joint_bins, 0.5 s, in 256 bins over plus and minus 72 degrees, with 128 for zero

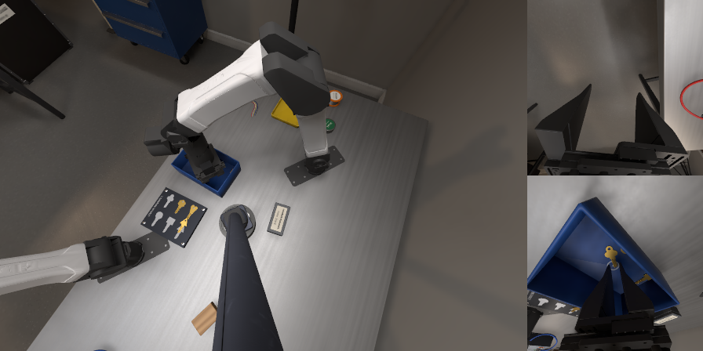R joints 68 17 105 61 83 -114, 207 8 30, -14 -1 -99, 2 -100 0, 15. L joints -91 24 79 78 87 9, 69 629 107, 5 -2 -100, -98 -18 -5, 75. Camera -110 -25 619, 32 -16 -93, -45 -89 0

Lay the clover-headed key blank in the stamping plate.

128 130 131 123 127 130 50 128 128 128 128 128 128 255
